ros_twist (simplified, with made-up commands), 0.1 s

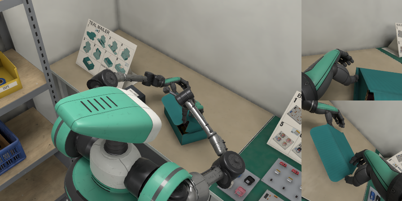R 525 23 164, -11 0 -99, 99 3 -11, 44, tips 15 17 124, 21 76 126, 4 77 125, -12 77 121, -27 79 110. L 717 169 97, 12 -72 -68, -96 9 -27, 43, tips 15 -19 124, 21 -77 126, 4 -76 125, -12 -77 122, -28 -79 109. Base. Camera -379 -485 1269, 56 45 -70, 63 -77 0

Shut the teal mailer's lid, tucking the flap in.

right_twist: {linear: {x: 0.020, y: 0.057, z: -0.003}, angular: {x: 0.00, y: 0.01, z: -0.40}}
right_gripper: {position: 0.044}
right_thumb: {thumb_x: 0.000, thumb_y: 0.000, thumb_z: 0.000}
right_index: {index_x: 0.000, index_y: 0.000, index_z: 0.000}
right_middle: {middle_x: 0.000, middle_y: 0.000, middle_z: 0.000}
right_ring: {ring_x: 0.000, ring_y: 0.000, ring_z: 0.000}
right_little: {little_x: 0.000, little_y: 0.000, little_z: 0.000}
left_twist: {linear: {x: 0.000, y: 0.000, z: 0.000}, angular: {x: 0.00, y: 0.00, z: 0.00}}
left_gripper: {position: 0.047}
left_thumb: {thumb_x: -0.009, thumb_y: 0.009, thumb_z: -0.004}
left_index: {index_x: 0.000, index_y: 0.000, index_z: 0.000}
left_middle: {middle_x: 0.000, middle_y: 0.000, middle_z: 0.000}
left_ring: {ring_x: 0.000, ring_y: 0.000, ring_z: 0.000}
left_little: {little_x: 0.000, little_y: 0.000, little_z: 0.000}
cmd_vel: {linear: {x: 0.000, y: 0.000}, angular: {z: 0.00}}
